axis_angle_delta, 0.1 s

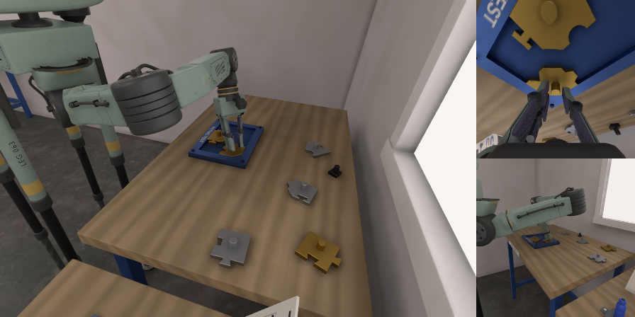R 569 257 47, 29 -17 -94, 52 86 1, 24. Base. Camera 892 -337 461, -38 73 -57, 87 49 5

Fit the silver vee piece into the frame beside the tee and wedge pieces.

position: 0.0 0.0 0.4
base: 0.0 0.0 0.0
